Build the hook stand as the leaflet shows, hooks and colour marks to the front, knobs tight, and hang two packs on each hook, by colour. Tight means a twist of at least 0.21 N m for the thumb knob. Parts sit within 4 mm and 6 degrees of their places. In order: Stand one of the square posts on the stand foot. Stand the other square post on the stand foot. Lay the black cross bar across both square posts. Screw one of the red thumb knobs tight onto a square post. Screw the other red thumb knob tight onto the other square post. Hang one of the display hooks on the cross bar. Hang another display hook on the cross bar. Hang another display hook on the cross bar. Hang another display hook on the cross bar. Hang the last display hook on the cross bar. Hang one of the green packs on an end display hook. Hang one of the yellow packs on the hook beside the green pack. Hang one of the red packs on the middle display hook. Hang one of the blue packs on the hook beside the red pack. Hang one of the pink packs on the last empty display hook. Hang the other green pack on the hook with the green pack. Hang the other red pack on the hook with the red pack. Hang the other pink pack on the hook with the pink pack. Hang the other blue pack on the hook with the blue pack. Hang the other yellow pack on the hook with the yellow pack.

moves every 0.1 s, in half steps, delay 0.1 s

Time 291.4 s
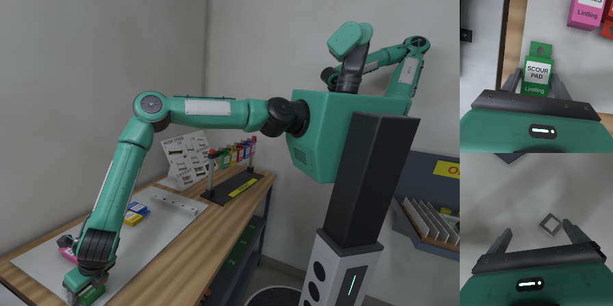C518 R656514543569557544433574508110e705448520 L414647362465592516540500591065e448525411

L502496499500500500497
hold
L502498499500500500497
hold
L502498499500500500497
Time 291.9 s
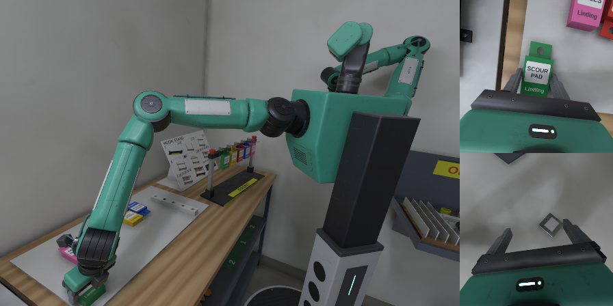C518 R656514543569557544433574508110e705448520 L414647362465592515540500591059e448524411

hold
L502498499501500502497
hold
L504498498
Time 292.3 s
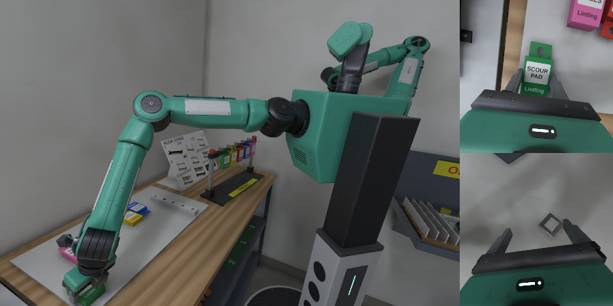C518 R656514543569557544433574508110e705448520 L414647362464592516540500591055e448524411

hold
L504488498500500500497
L504470498
L511452503498498496500
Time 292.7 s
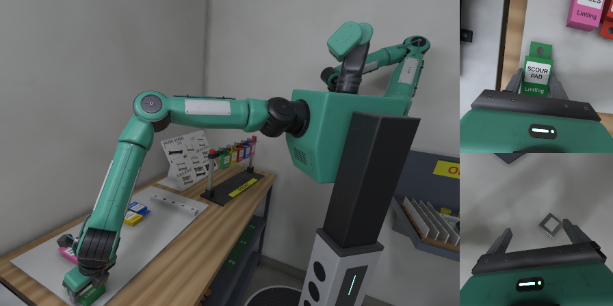C518 R656514543569557544433574508110e705448520 L414645362464592516540500591055e447523413

L527438513494498489500
L549434524488498481500
L569442532484498474500
L581450534483498468500
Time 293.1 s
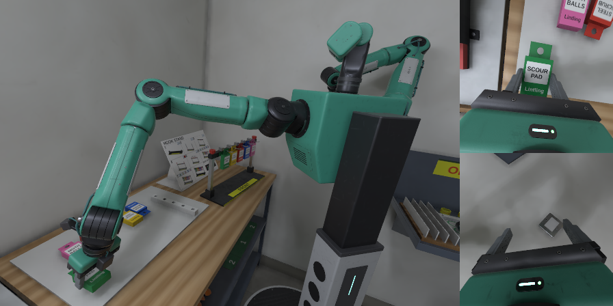C518 R656514543569557544433574508110e705448520 L419634365471595511539501592055e446514422

L586454534482496466500e508438563
L586454530482496466500
L585454525482498466500e514450561
L585454523480498466500e516456561
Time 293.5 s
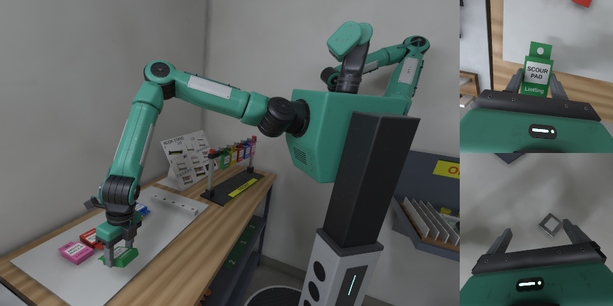C518 R656514543569557544433574508110e705447520 L439623373498600496537504593055e448498440

L583456524480496466500e518460556
L584456522481496467500e517472559
L583456520482496466500e515484560
L582458518481496465500e515492560
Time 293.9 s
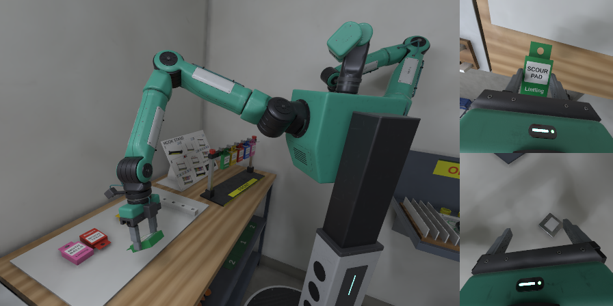C518 R656514543569557544433574508110e705447520 L456613379522596483536508593055e451491452

L579458517481496465500e515496560
L576458516481496467500e515502558
L574458516481498467500e515504555
L572460516482498466500e514506549
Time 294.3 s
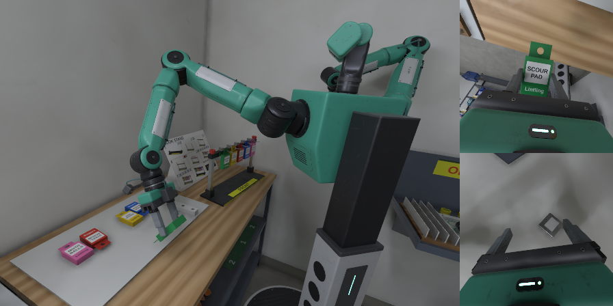C518 R656514543569557544433574508110e705447520 L472604384546584471536512592055e454490465

L570462517482496466500e513508543
L568462518481496467500e512508536
L567462517480496466500e510508531
L564464518481496467500e508506523
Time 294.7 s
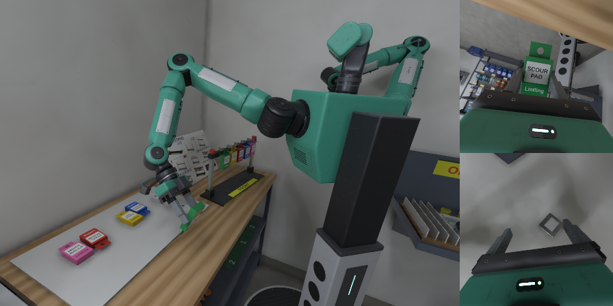C518 R656514543569557544433574508110e705448520 L485597388563568463537514592055e456491471

L562464519481496467500e506506515
L559464519482496466500e501504506
L558466519483496468500e498504501
L556468520482496469500e495506494
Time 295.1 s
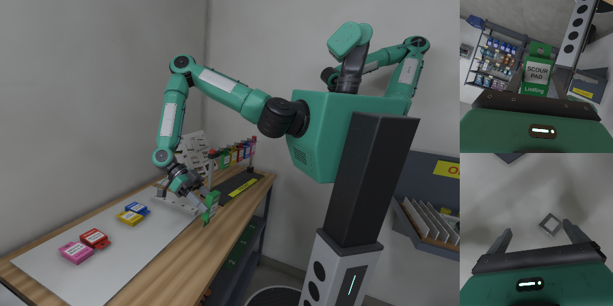C518 R656514543569557544433574508110e705448520 L498589393579544458539517590055e457492474

L555470523481496467500e491506487
L551470523481496467500e486506473
L549472524481496467500e482508466
L547472525482496469500e479512452
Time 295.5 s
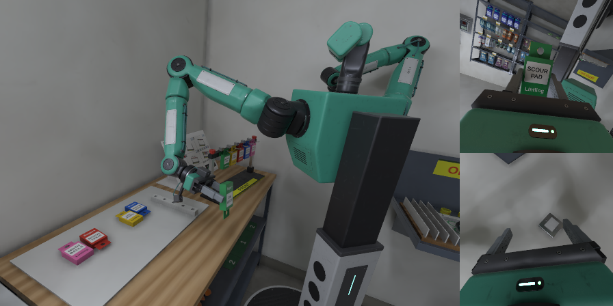C518 R656514543569557544433574508110e705447520 L509583399588518455541520589055e455494471

L545474526483496468500e477516447
L542476528483496468500e474522437
L540476529481496467500e472530425
L536478531481496467500e472540413
